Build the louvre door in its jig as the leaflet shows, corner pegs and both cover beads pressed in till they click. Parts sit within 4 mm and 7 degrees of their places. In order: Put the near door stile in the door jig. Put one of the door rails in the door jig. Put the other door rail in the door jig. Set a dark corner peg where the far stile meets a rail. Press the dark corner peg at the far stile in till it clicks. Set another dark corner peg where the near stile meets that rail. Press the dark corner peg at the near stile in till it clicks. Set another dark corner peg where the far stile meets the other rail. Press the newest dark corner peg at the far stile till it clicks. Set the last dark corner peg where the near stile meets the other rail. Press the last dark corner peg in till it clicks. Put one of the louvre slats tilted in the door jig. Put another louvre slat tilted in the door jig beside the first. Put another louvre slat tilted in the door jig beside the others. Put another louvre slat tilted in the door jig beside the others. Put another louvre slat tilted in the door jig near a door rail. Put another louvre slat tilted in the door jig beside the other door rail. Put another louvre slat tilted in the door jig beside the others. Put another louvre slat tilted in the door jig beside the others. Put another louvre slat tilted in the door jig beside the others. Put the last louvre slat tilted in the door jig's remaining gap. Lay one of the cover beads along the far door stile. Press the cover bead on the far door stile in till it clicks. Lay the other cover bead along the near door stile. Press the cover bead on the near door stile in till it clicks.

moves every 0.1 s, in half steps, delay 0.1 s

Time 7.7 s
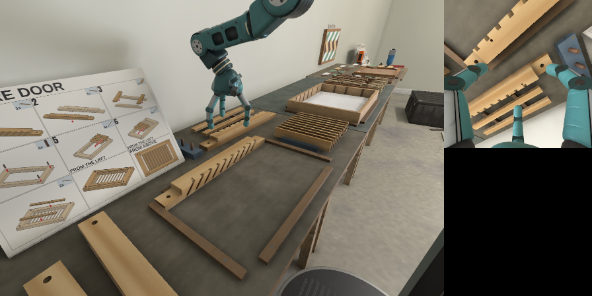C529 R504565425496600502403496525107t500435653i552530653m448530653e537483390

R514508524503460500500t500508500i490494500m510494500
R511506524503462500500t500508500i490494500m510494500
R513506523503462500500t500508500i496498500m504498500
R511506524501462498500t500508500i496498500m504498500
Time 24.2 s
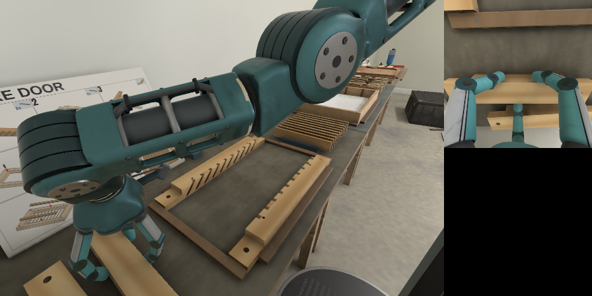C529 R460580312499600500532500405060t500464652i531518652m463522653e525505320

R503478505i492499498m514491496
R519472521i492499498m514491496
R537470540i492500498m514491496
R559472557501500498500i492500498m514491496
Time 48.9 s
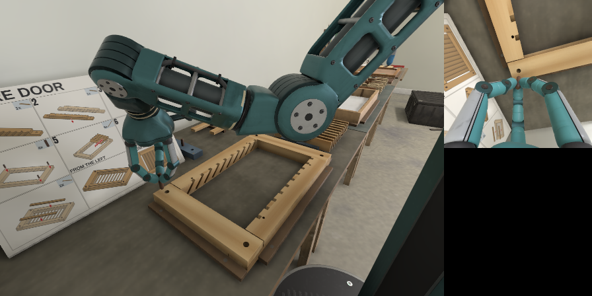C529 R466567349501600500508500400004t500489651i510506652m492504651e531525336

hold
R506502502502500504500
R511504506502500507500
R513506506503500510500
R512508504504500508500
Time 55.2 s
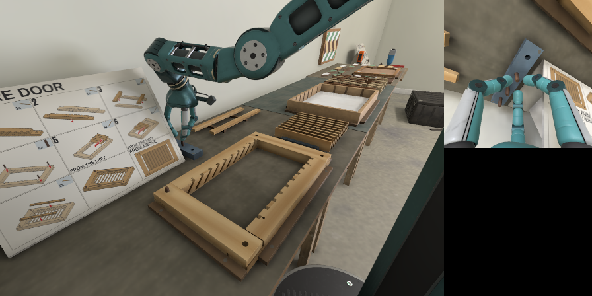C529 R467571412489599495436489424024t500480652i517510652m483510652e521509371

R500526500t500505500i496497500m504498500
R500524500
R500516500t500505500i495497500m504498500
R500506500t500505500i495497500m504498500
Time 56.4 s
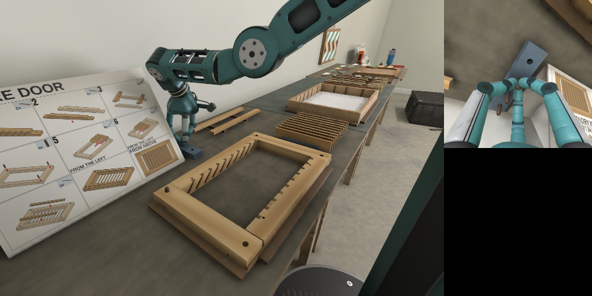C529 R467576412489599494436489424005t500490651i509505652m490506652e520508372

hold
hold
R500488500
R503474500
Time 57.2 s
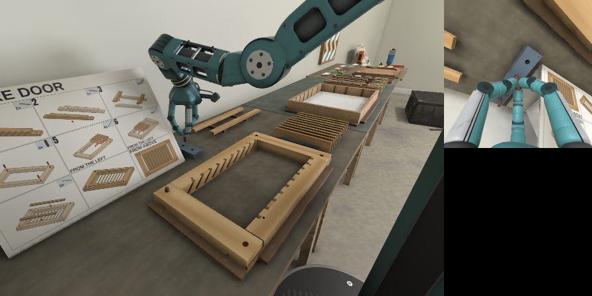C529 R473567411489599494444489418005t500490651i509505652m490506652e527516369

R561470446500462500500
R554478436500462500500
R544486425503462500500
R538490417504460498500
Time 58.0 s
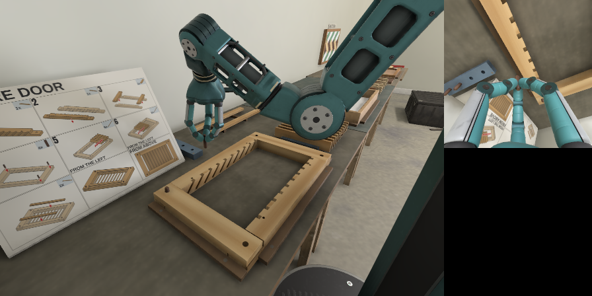C529 R490560379493600493494493400004t500490651i509505652m490506652e548535350

R530498404503462500500
R528498404503462500500
R528500404504462498500
R526500403502462497500
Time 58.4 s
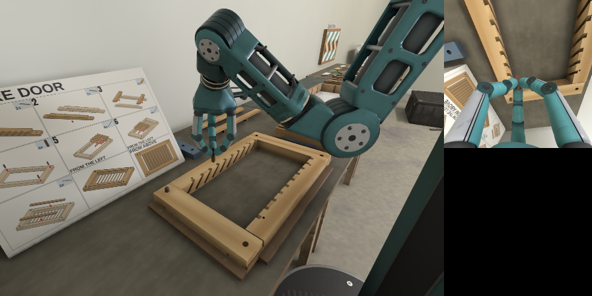C529 R496559360495600495521496402004t500490651i509505652m490506652e557538342

R527502402502462497500
R526502403503462500500
R528506404503462500500
R526508403501462498500
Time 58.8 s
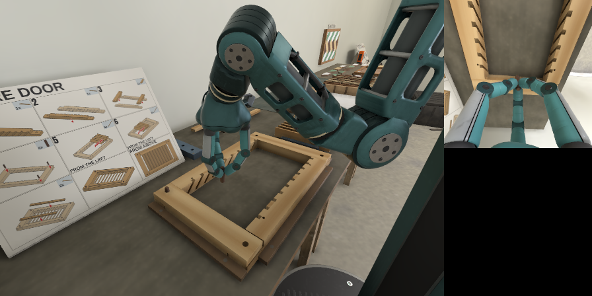C529 R502560340497600497547499412004t500490651i509505652m490506652e564540337

R526512403501462498500
R526516403501462498500
R525522410501466498500i485492491m516490490
R522526421501470498500
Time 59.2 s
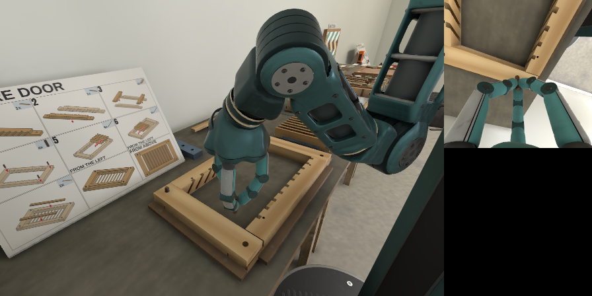C529 R507563320499600499568500427004t500490651i509505652m490506652e569541334

R516522441501478498500
R509514463501486498500
R502508484498492499500
hold
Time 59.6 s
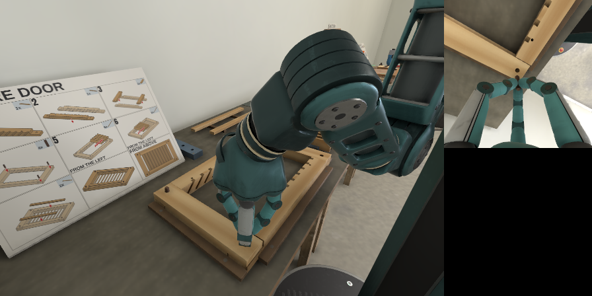C529 R510566312500600501577500436004t500490651i509505652m490506652e571541333

R500500500
hold
hold
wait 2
R501504508496502499500
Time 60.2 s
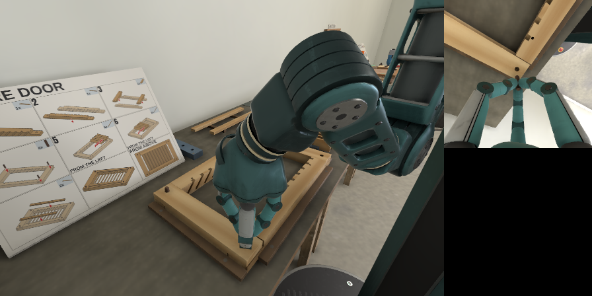C529 R510566311500600500577500436004t500490651i509505652m490506652e571541333

R500508516492502497500
R499510520489500494500
R501510518491498495500
R501512511494500498500
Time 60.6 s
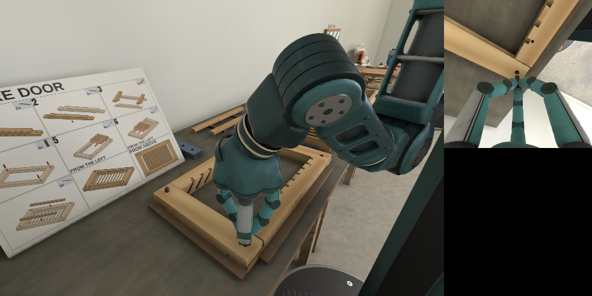C529 R510568314503600494576494436004t500490651i509505652m490506652e572541336

R500516503
R500518500
R503518500
R503518500
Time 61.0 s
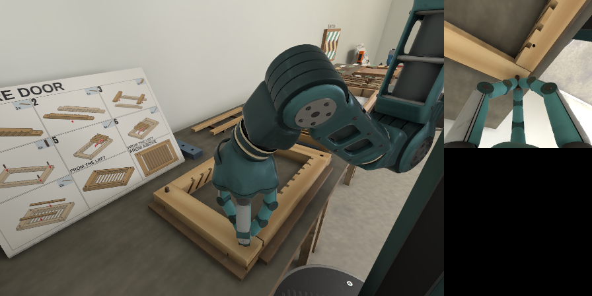C529 R510571315503600492576493436004t500490651i509505652m490506652e574541337

R503518500
R502518501
R502516501
R500510500
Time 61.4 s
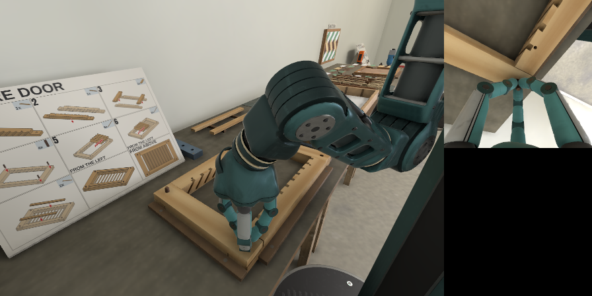C529 R510575315503600492576493436004t500490651i509505652m490506652e576541337

R500506500
hold
hold
R500502500t500505498i492496496m508495495
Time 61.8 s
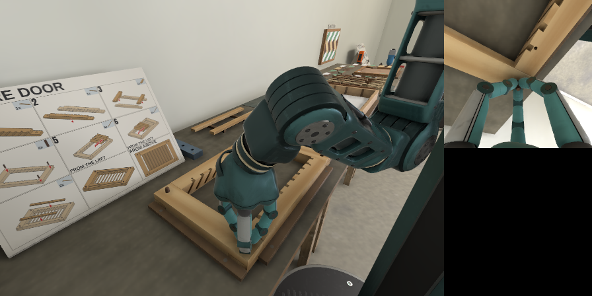C529 R510575315503600492576493436005t500490652i509505652m490506652e576542337

R500500500t500499500i499500500m501500500
Ri501500500m499500500
R500498500t500498500i501501500m499501500
R500490500504500501500t500498500i502501500m498501500
R500480497508500503500
R501476496511500506500
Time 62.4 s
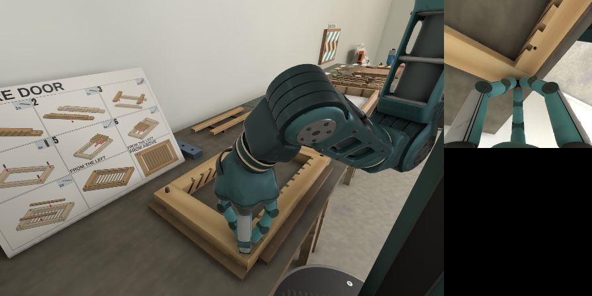C529 R510573315502600495576495436010t500487652i511506652m487507652e575541337

R500478497511502506500t500502501i497499500m502499500
Rt500504501i496497500m504498500
hold
R500502500t500505500i495497500m504497500
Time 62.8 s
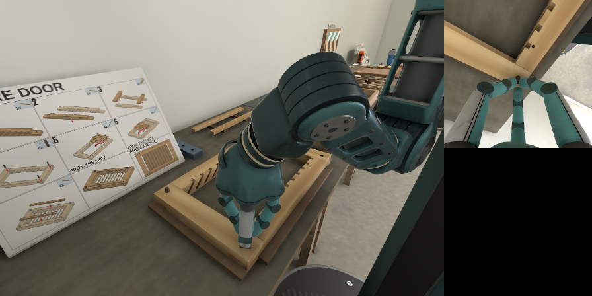C529 R510571315499600500576500435004t500490653i508505653m490506653e574541336

R500504500t500506500i496497500m504497500
R500508500m505497500
R500514500t500502499i497498499m502499499
R500518500t500508496i490494494m508495495
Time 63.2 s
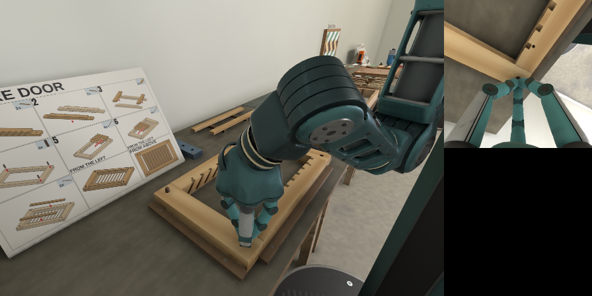C529 R510572315500600500576500435000t500493654i507504654m493504653e574541336

R500520500
R500524500t500507496i491495495
R502526501501498498500m506497497
hold
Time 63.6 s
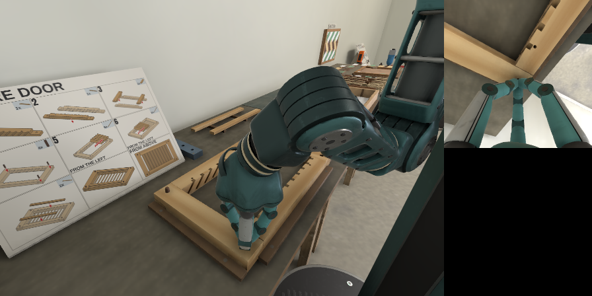C529 R510574315499600500576501435000t500493653i506503653m494504652e575541337

hold
hold
R502504501
R499490504501502498500t500505498i493496497m505497498
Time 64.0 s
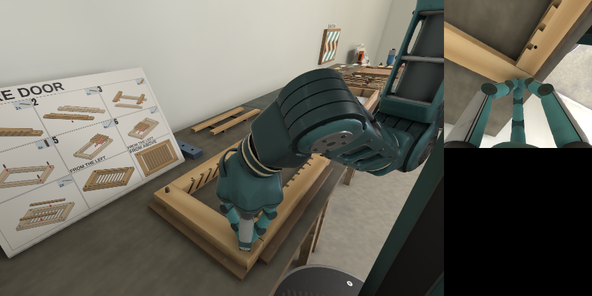C529 R510574315499600500576501435000t500493653i506503653m493504652e575541337

R491474524498506499500t500502499i498499499m502499499
R484460549497512500500t500498499i503502499m497502500
R476466581496518502500t500492499i507504499m492505500
R469478600496522502500t500488499i511506499m489507500
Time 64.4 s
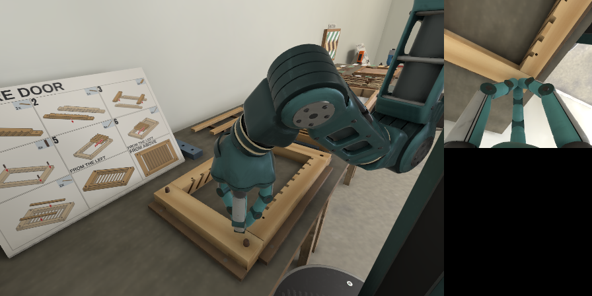C529 R507568324499600498571499430004t500490652i509505652m491505652e573541337

R466488611494526501500t500490500m491505500
R464490612495526503500
R464492612495526503500
R466490611496526502500
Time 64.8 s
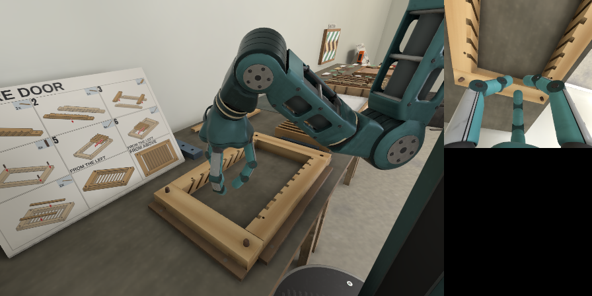C529 R500565347497600493557496418024t500480652i517510652m482510652e569541339

R466492611496526502500
R464492612496526502500
R464494612496526502500
R464494612496526502500
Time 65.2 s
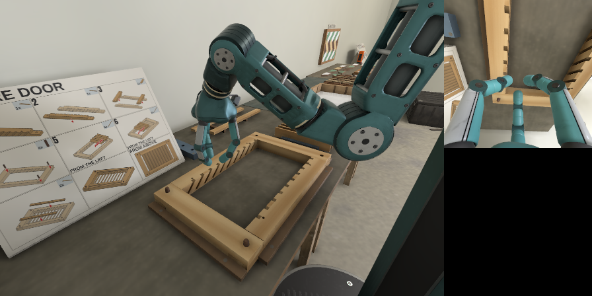C529 R493564370495599490541493409024t500480652i518510652m482510652e559539346

R463494611496526505500
R461494610496526505500
R461494610496528502500
R460496608496528502500
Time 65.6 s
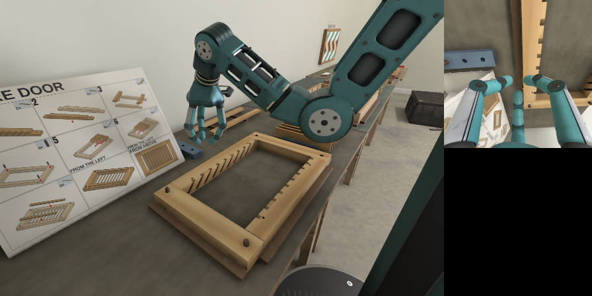C529 R486563392491599487524490403024t500480652i518510652m482510652e548534356

R455498608496528502500
R451502604498528503500
R440506595498532503500
R430514582498534503500
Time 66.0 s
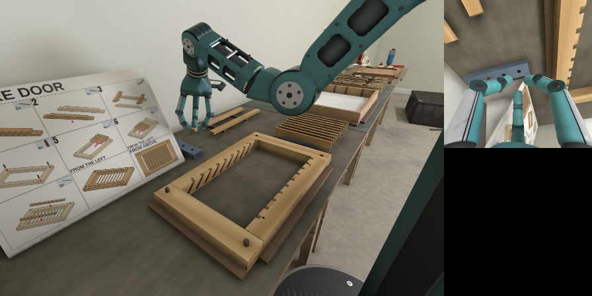C529 R475563414487598486504486401024t500480652i518510652m482510652e536523369

R422526550502532501500
R422536517504528501500
R437536493506518502500
R460526489506510502500
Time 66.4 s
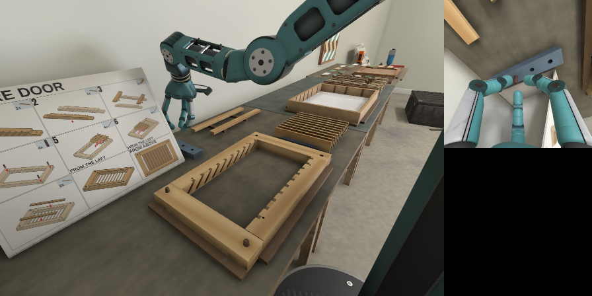C529 R461569421484598489485486402024t500480652i518510652m482510652e524510375

R482514491
hold
hold
hold
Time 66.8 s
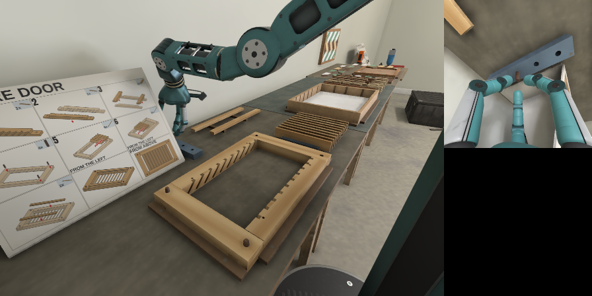C529 R459571420483598491483488402024t500480652i518510652m482510652e522509374

hold
R500510497
R500520497t500503500i498499500m502499500
R501526498t500505500i496498500m503498500
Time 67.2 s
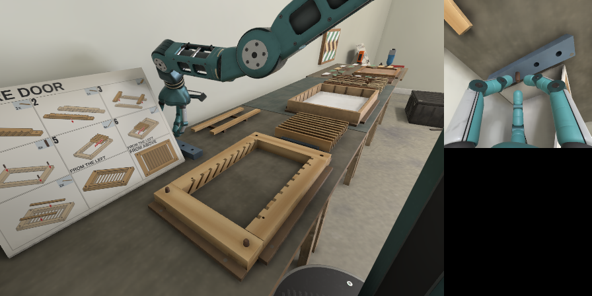C529 R459573419483598491483488402024t500480652i518510652m482510652e522509374

R500524500t500505500
R500516500t500505500i496498500m504498500
Rt500505500i496498500m504498500
Rt500505500i496498500m504498500
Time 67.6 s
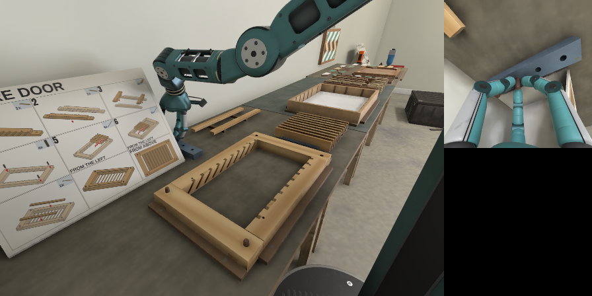C529 R459576419483598491483488402013t500487653i513508653m486508652e522508374

Rt500505500i496497500m504498500
Rt500505500i495497500m504498500
Rt500500499i499500500m502499500
Rt500505497i493496496m506497497
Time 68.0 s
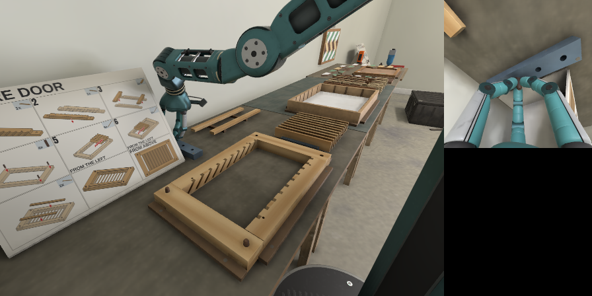C529 R459576419483598491483488402008t500490653i511506654m489507653e522508374

Rt500510494i487493491m512493492
Rt500514492i483490488m516491489
Rt500513493i484491489
Rm514492491
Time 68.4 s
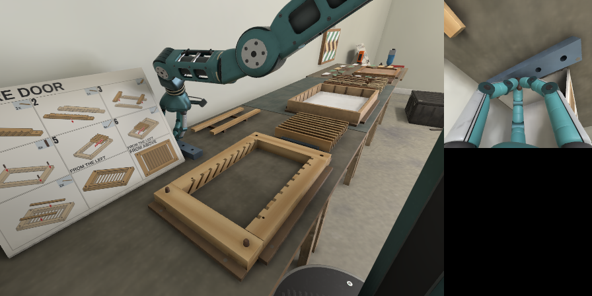C529 R459576419483598491483488402004t500491652i510506652m490506651e522508374

Rm514492491
hold
hold
hold
R497498500
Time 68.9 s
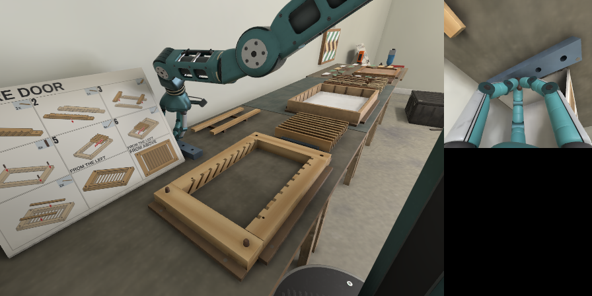C529 R459576419483598491483488402004t500491652i510506652m490506651e522508374

hold
hold
hold
R500490500
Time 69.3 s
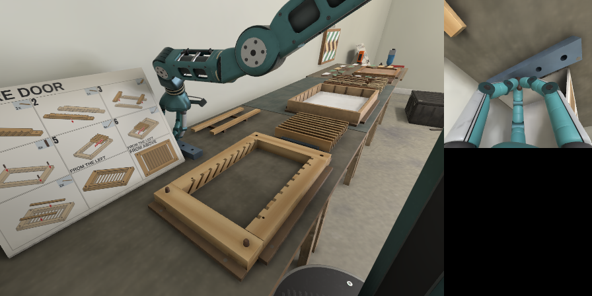C529 R458576419483598491483488402004t500491652i510506652m490506651e522508374

R503476500
R514462501500498500500
R532456502501496498500
R562458503501494496500
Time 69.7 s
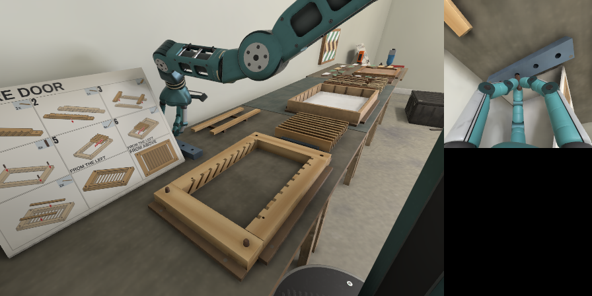C529 R461569420484598491485489402004t500492652i510506652m490506651e525512373

R586464504502490494500
R602474504503488492500
R606482502505488491500
R606490502505490491500
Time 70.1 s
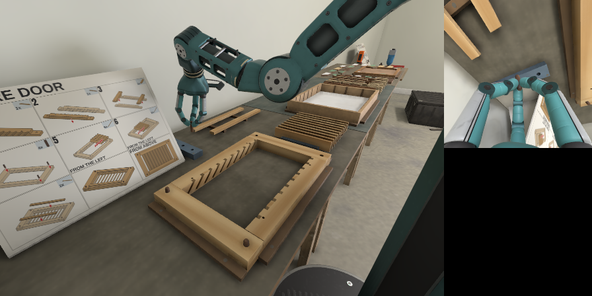C529 R478564420487599493490492401004t500492652i510506652m490506651e534521371

R606492502505488491500
R607496501505488491500
R607498501503488492500
R607502501503488492500
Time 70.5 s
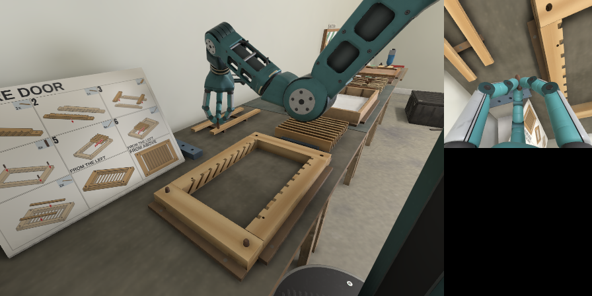C529 R499562420493600496498496400004t500492652i510506652m490506651e547530367

R604506501506488492500
R594514501506490492500
R580520499503492492500t500511494m515492491
R557518499501494496500
